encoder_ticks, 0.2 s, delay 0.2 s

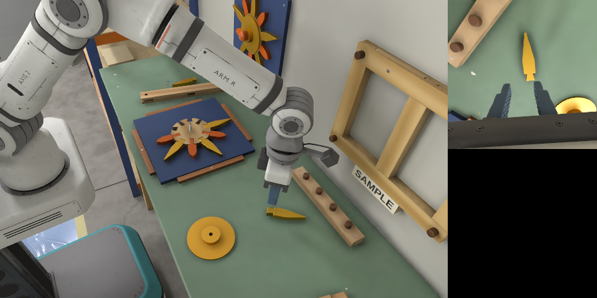R joints 41 39 84 1 59 4, 516 -399 63, -2 3 -100, -72 -69 0, 35. Torso joints 449. Camera 192 -730 639, 36 61 -70, 86 -51 0
2520,2489,3005,2054,2718,2096,35,449

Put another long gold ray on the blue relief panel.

2534,2516,2975,2047,2702,2051,35,449
